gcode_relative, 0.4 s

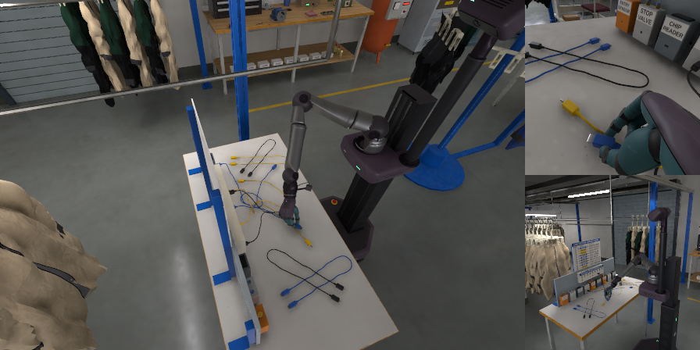R 497 177 27, -29 39 -87, 80 60 0, 4, tips 15 32 124, 17 58 125, 6 44 65, -10 41 57, -21 40 52. Base. Camera 863 679 1087, -23 -61 -76, -94 34 1

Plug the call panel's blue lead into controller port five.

G91 G1 X27.4 Y-16.3 Z70.5 A1.8 B1.3 C-27.8 S0.0
M100 (middle) 0.1 1.1 -2.2
M100 (ring) -0.9 2.4 -1.2
M100 (little) -0.7 1.2 -1.3
